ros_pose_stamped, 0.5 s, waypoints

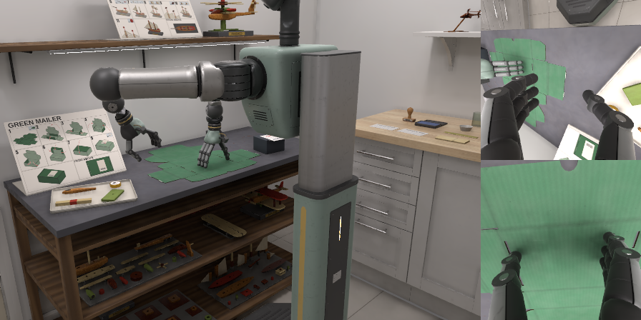R 577 -111 825, 1 1 -100, 2 100 1, 126, tips 0 -75 145, 23 74 147, 0 74 147, -23 74 147. L 550 255 956, -2 -50 -87, 3 87 -50, 72, tips 0 45 145, 23 -44 147, 0 -44 147, -23 -44 147. Base. Camera -847 1070 1423, 69 -65 -31, -69 -73 -1
right_pose: {position: {x: 0.5768, y: -0.1110, z: 0.8249}, orientation: {x: 0.009, y: 1.000, z: 0.006, w: 0.003}}
right_gripper: {position: 0.1261}
right_thumb: {thumb_x: 0.0000, thumb_y: -0.0753, thumb_z: 0.1451}
right_index: {index_x: 0.0230, index_y: 0.0737, index_z: 0.1467}
right_middle: {middle_x: 0.0000, middle_y: 0.0737, middle_z: 0.1467}
right_ring: {ring_x: -0.0230, ring_y: 0.0737, ring_z: 0.1467}
left_pose: {position: {x: 0.5503, y: 0.2545, z: 0.9563}, orientation: {x: -0.016, y: -0.966, z: 0.259, w: 0.004}}
left_gripper: {position: 0.0720}
left_thumb: {thumb_x: 0.0000, thumb_y: 0.0455, thumb_z: 0.1452}
left_index: {index_x: 0.0230, index_y: -0.0443, index_z: 0.1467}
left_middle: {middle_x: 0.0000, middle_y: -0.0443, middle_z: 0.1467}
left_ring: {ring_x: -0.0230, ring_y: -0.0442, ring_z: 0.1467}
base: {forward: 0.0000, left: 0.0000, turn_left: 0.000}

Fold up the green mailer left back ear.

right_pose: {position: {x: 0.5766, y: -0.1112, z: 0.8172}, orientation: {x: 0.009, y: 1.000, z: 0.006, w: 0.004}}
right_index: {index_x: 0.0230, index_y: 0.0736, index_z: 0.1468}
right_middle: {middle_x: 0.0000, middle_y: 0.0736, middle_z: 0.1468}
right_ring: {ring_x: -0.0230, ring_y: 0.0736, ring_z: 0.1468}
left_pose: {position: {x: 0.5503, y: 0.2544, z: 0.9564}, orientation: {x: -0.016, y: -0.966, z: 0.259, w: 0.004}}
left_gripper: {position: 0.0728}
left_thumb: {thumb_x: 0.0000, thumb_y: 0.0459, thumb_z: 0.1452}
left_index: {index_x: 0.0230, index_y: -0.0446, index_z: 0.1467}
left_middle: {middle_x: 0.0000, middle_y: -0.0446, middle_z: 0.1467}
left_ring: {ring_x: -0.0230, ring_y: -0.0446, ring_z: 0.1467}
base: {forward: 0.0000, left: -0.0002, turn_left: 0.000}
